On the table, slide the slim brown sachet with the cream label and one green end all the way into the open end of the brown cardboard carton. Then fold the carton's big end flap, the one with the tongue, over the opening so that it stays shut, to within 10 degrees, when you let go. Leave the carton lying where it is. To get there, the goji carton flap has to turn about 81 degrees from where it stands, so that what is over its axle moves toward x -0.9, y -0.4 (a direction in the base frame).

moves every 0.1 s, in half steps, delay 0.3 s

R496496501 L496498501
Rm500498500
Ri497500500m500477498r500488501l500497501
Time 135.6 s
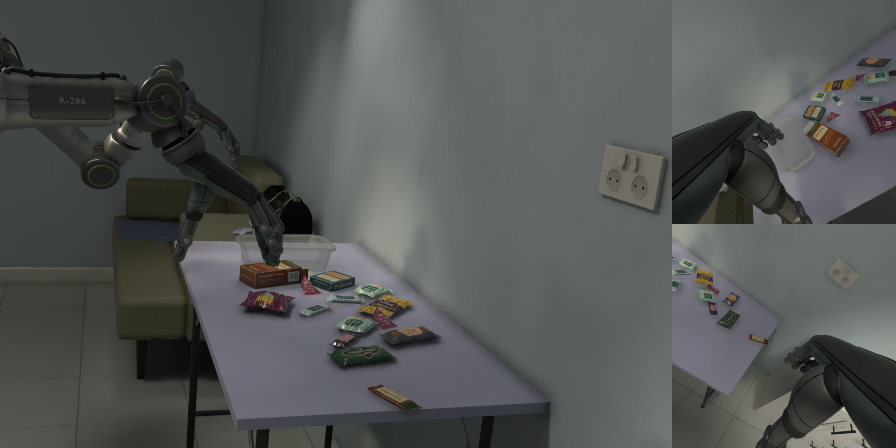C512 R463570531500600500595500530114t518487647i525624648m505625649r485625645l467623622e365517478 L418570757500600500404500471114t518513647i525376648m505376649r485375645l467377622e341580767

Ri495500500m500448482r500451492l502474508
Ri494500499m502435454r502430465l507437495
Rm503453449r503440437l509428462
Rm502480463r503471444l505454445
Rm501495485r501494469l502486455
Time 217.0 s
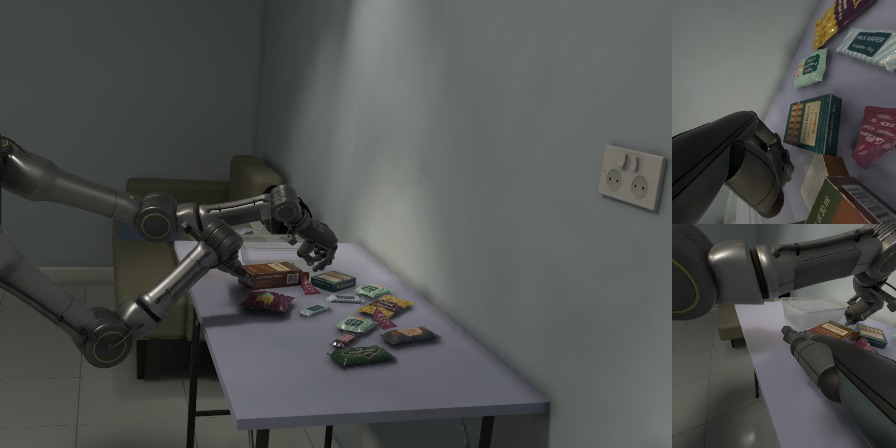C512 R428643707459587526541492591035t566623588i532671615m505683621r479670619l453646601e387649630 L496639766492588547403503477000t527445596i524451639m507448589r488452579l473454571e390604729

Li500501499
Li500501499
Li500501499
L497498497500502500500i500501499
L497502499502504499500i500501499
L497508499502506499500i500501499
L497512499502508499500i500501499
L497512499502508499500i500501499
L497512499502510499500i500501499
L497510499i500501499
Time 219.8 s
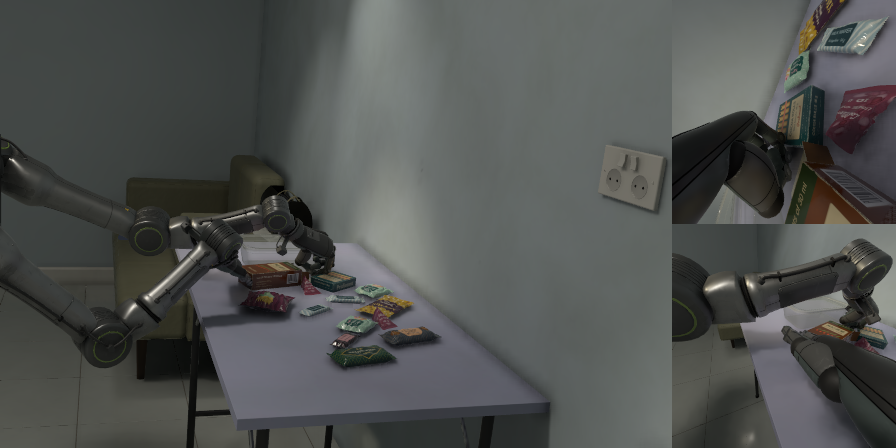C512 R428643707459587526541492591035t566623588i532671615m505683621r479670619l453646601e387649630 L497645767503586550401509491000t527445596i521457630m507448589r488452579l473454571e386615731

hold
hold
hold
hold
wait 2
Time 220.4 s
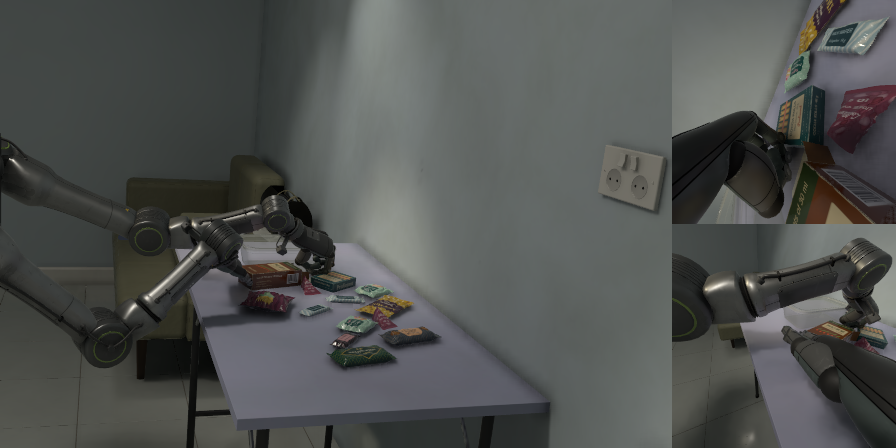C512 R428643707459587526541492591035t566623588i532671615m505683621r479670619l453646601e387649630 L497644767503586550401509491000t527445596i521457630m507448589r488452579l473454571e386614732

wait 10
L496494495501500502500
L494490496
L492486495
L492484495503500501500
hold
L494490496501500502500
hold
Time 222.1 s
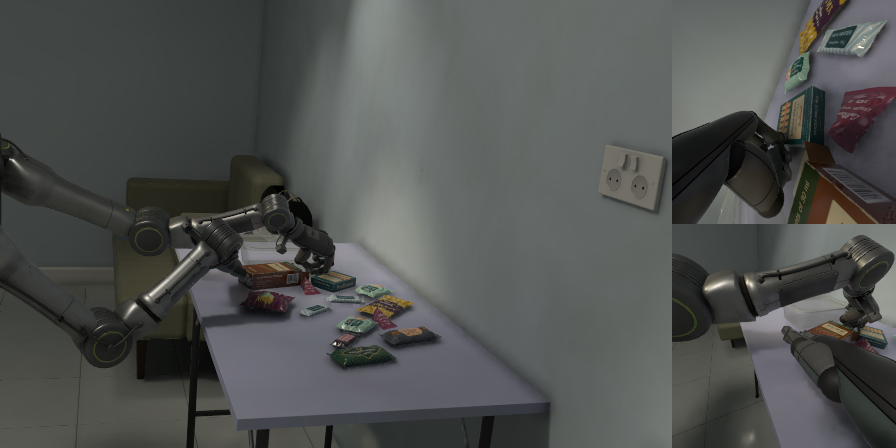C512 R428643707459587526541492591035t566623588i532671615m505683621r479670619l453646601e387649630 L496643766502586550401508491000t527445596i522456630m507448589r488452579l473454571e386614731

hold
hold
Li501498502
hold
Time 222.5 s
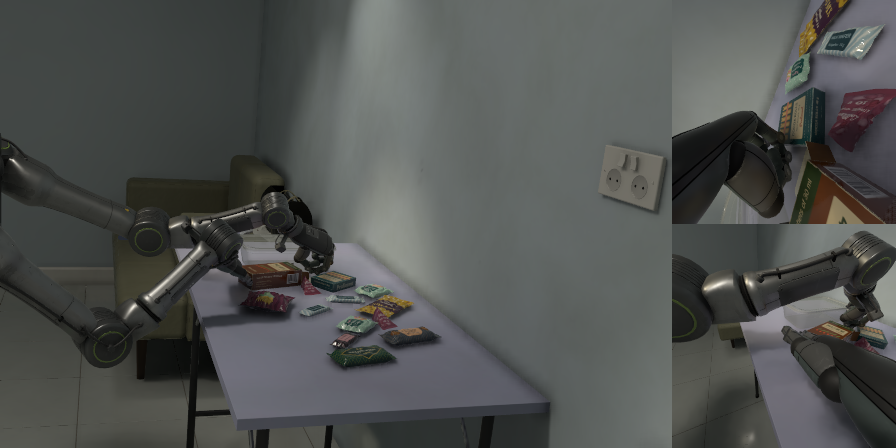C512 R428643707459587526541492591035t566623588i532671615m505683621r479670619l453646601e387649630 L496642766502586551401507491000t527445596i522456630m507448589r488452579l473454571e386614731

hold
Li501499502
hold
hold
Li501499502
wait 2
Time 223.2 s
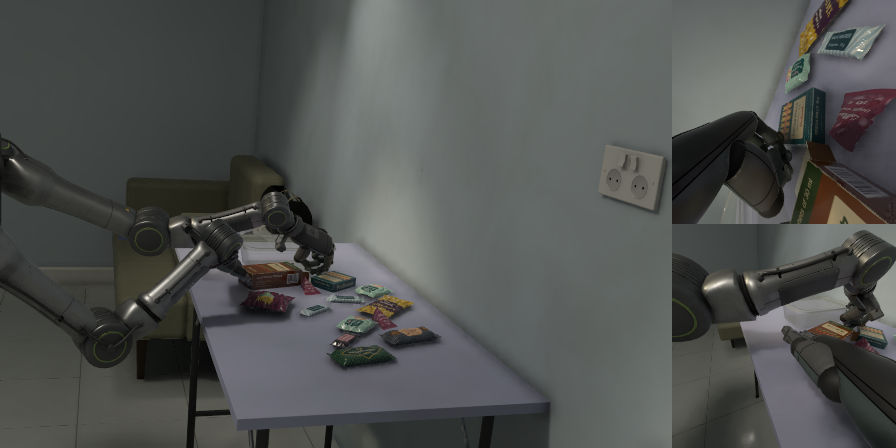C512 R428643708459587526541492591035t566623588i532671615m505683621r479670619l453646601e387649630 L496642766502586551401507491000t527445596i524454634m507448589r488452579l473454571e386614731

Li501499502
hold
Li501499502
Li501498502
hold
Li501498502
hold
Li500499501
hold
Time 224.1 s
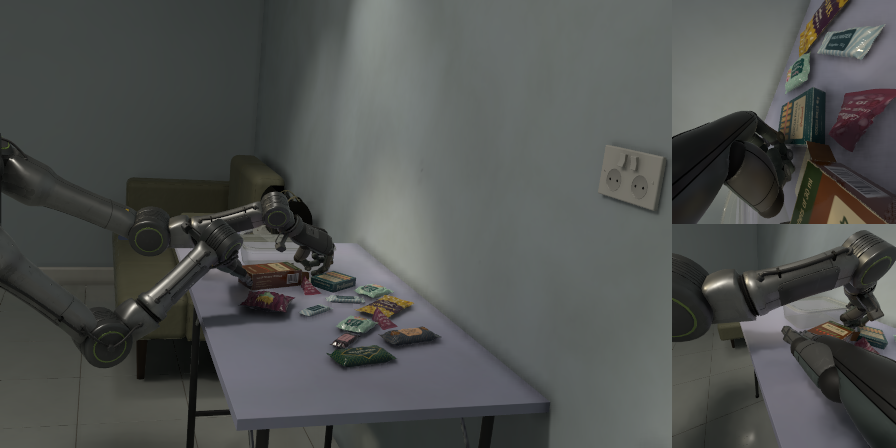C512 R428643708459587526541492591035t566623588i532671615m505683621r479670619l453646601e387649630 L496642766502586551401507491000t527445596i527449640m507448589r488452579l473454571e386614731

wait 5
L496498500500496500500
L494498502500488500500
L491498504501482502500
L491498504503478501500
L491498504503480501500
L493502503
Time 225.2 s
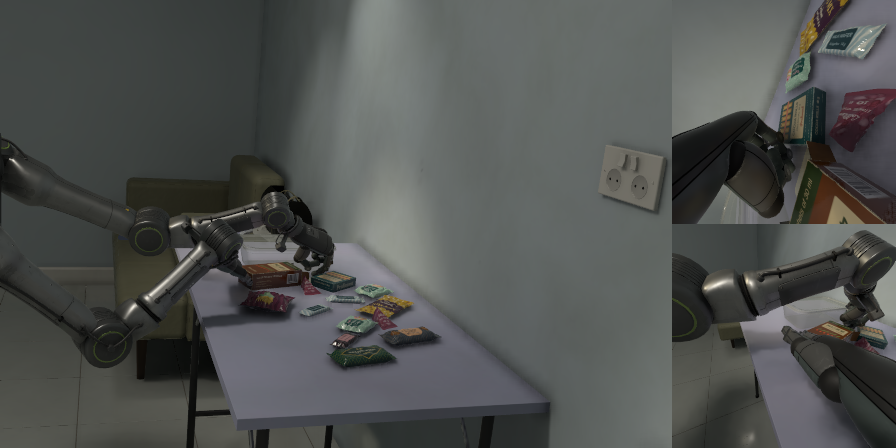C512 R428643708459587526541492591035t566623588i532671615m505683621r479670619l453646601e387649630 L495642766500586550401507488000t527445596i526449640m507448589r488452579l473454571e386614731

L494506500500492500500
L496508500
L497506497
hold
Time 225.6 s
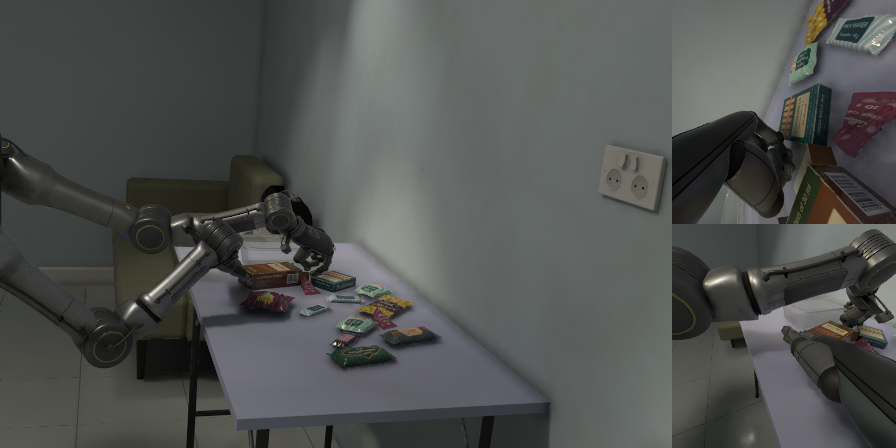C512 R428643707459587526541492591035t566623588i532671615m505683621r479670619l453646601e387649630 L494643767495586551402507479000t527445596i526449640m507448589r488452579l473454571e387612729

hold
L497498499i500498501
Li501498502
Li501497502
hold
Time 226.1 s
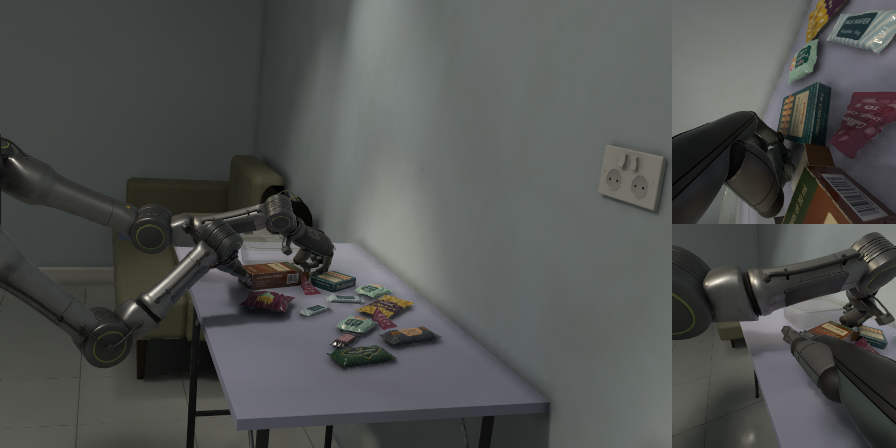C512 R428643707459587526541492591035t566623588i532671615m505683621r479670619l453646601e387649630 L494644767494586550403507477000t527445596i526450640m507448589r488452579l473454571e388612729

Li501496502
L497498499i501495503
Li501495503
L495498498i501495503
hold
L492500496i500497501
L492500496i500498500
L492502495i499500499
Li499503499
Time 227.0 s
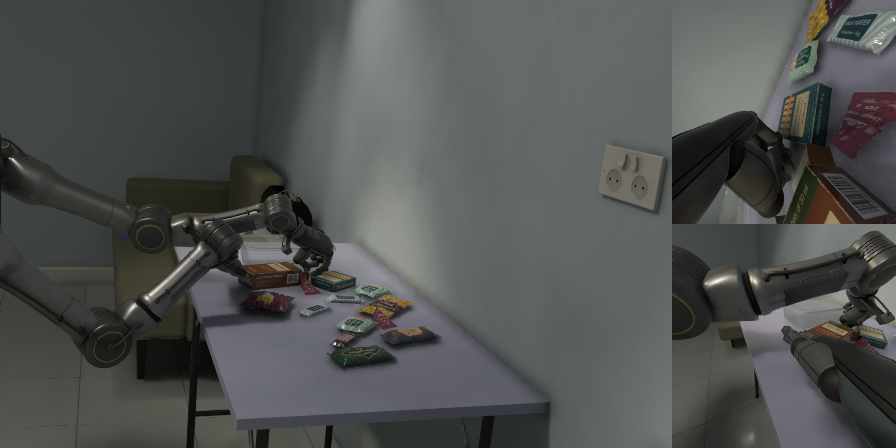C512 R428643707459587526541492591035t566623588i532671615m505683621r479670619l453646601e387649630 L494643767494586550403507478000t527445596i526447641m507448589r488452579l473454571e387612729

L494500496i499504499
hold
Li499502500
hold
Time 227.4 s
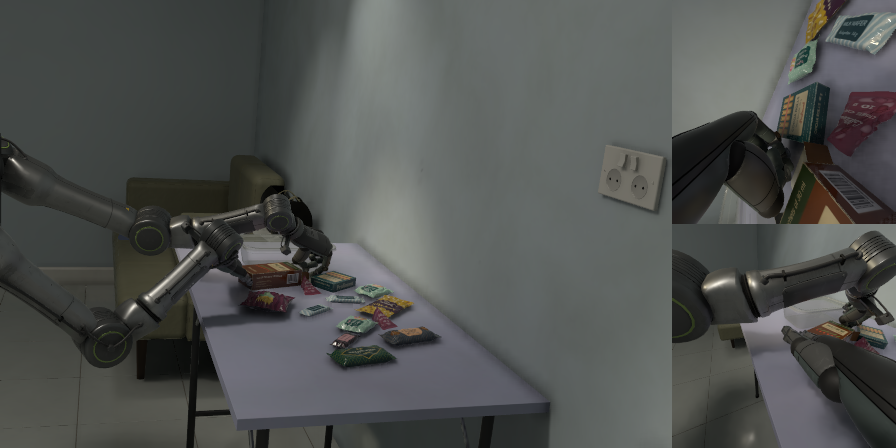C512 R428643707459587526541492591035t566623588i532671615m505683621r479670619l453646601e387649630 L493643767494586550403507478000t527445596i525447640m507448589r488452579l473454571e387613729

Li500499501
Li500497501
hold
L497498497499500503500i501497501
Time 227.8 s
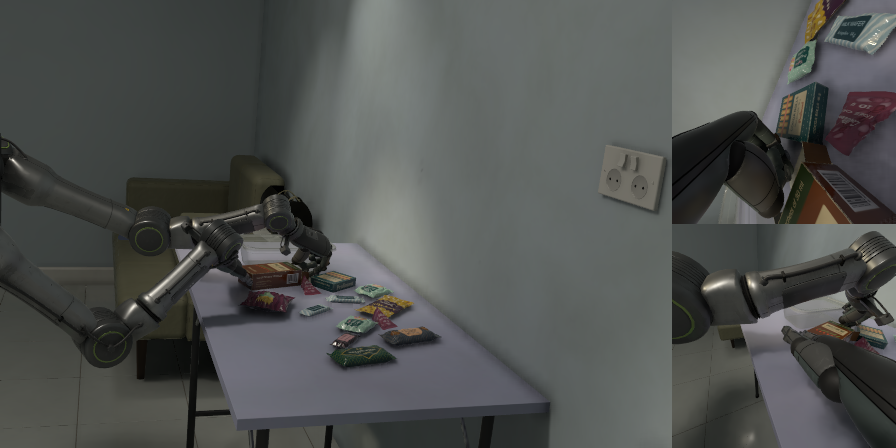C512 R428643707459587526541492591035t566623588i532671615m505683621r479670619l453646601e387649630 L493644766494586550403507478000t527445596i524451640m507448589r488452579l473454571e387614729

L495496498500500504500i501497501
L494490496498500507500i501497501
L494486496498500507500
L494480496498500507500i500499500
L494476496498500507500i499501499
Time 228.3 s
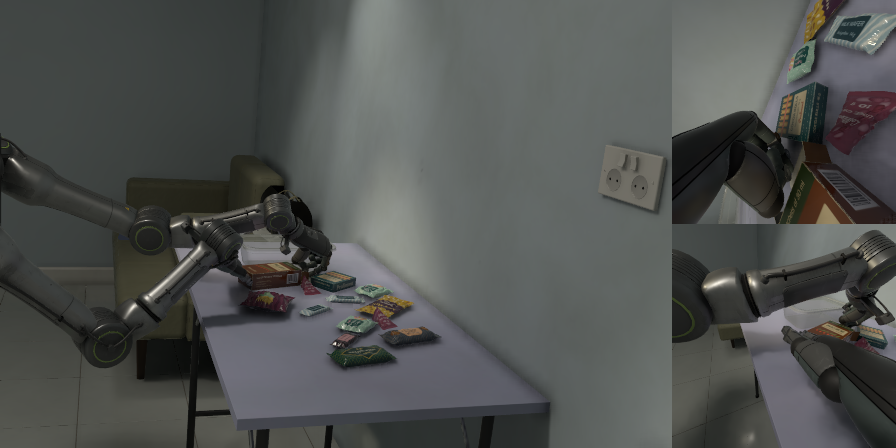C512 R428643708459587526541492591035t566623588i532671615m505683621r479670619l453646601e387649630 L493643766493586550403505478000t527445596i525448640m507448589r488452579l473454571e387613729

L494474496i499502499
L494476496498500505500i499503499
L492478495498498505500i500503499
Rr500502497 L492478495500498504500i500503499
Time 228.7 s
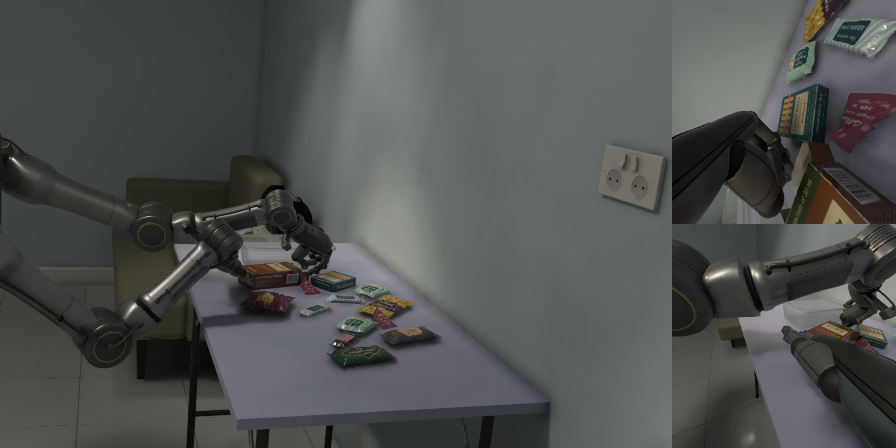C512 R428643707459587526541492591035t566623588i532671615m505683621r479670619l453646601e387649630 L492641766490586549403501478000t527445596i524447640m507448589r488452579l473454571e388610729

Rr500502496 L491478493500500504500i500503499
Rr499503495 L488478492500500504500i500503499
Rr499503495 L488478492i500501500
L489480493i500499501
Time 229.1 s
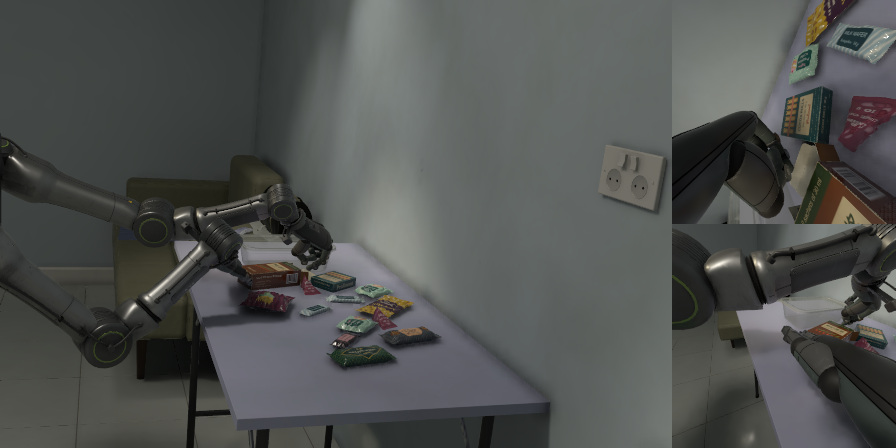C512 R428643707459587526541492591035t566623588i532671615m505683621r480669620l453646601e387649630 L491638765487587548403499477000t527445596i524449640m507448589r488452579l473454571e389608729

L492486495i500498501
hold
L495496498
hold
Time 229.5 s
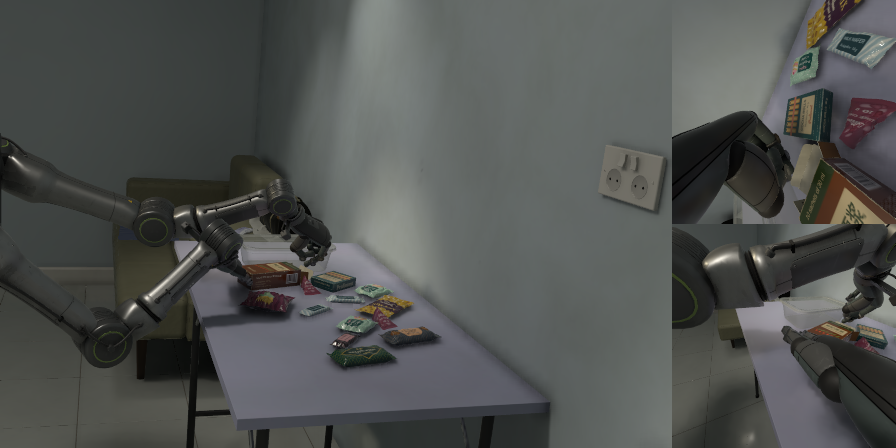C512 R428643707459587526541492591035t566623588i532671615m505683621r479669620l453646601e387649630 L490635764486587548403497477000t527445596i524450640m507448589r488452579l473454571e389607729

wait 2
Li501493503
hold
Li500493503
Li500495502
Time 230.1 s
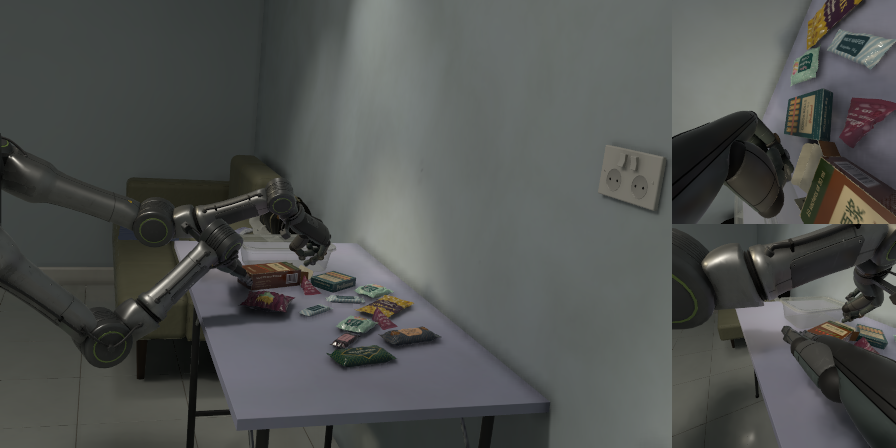C512 R428643707459587526541492591035t566623588i532671615m505683621r479669620l453646601e387649630 L490635764486586548403497477000t527445596i524449641m507448589r488452579l473454571e389607729

Li500497502
hold
Li500499501
Li500498501
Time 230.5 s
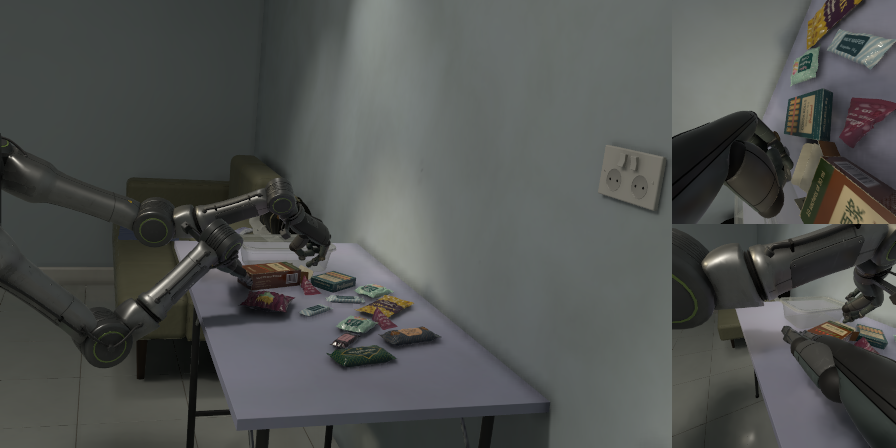C512 R428643707459587526541492591035t566623588i532671615m505683621r479669620l453646601e387649630 L490635764486586548403497477000t527445596i524441644m507448589r488452579l473454571e389607729

Li500498501
Li500498501
hold
Li500498501
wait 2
L498486488494496500500i500499501
L497476480489490498500
L498468471483486496500i500499501
L496470465481484494500i500498501
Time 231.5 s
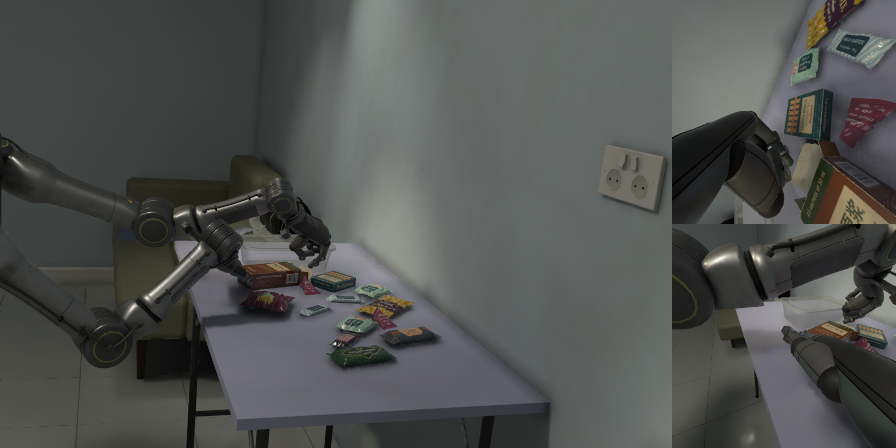C512 R428643707459587526541492591035t566623588i532671615m505683621r479669620l453646601e387649630 L490635764486587548403497477000t527445596i525435648m507448589r488452579l473454571e389607729

L495476459478482493500
L493482453478484493500
L491488448478484493500
L490490446478484493500
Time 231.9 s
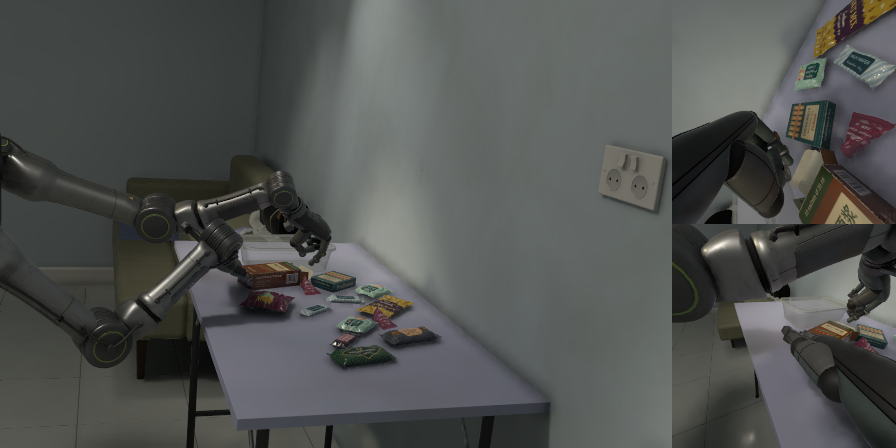C512 R428643707459587526541492591035t566623588i532671615m505683621r479669620l453646601e387649630 L489631759485591538405497470000t527445596i525433649m507448589r488452579l473454571e391604728

L490494444479484495500
L490494446479484495500
L491500452483486496500
L490506461486490497500
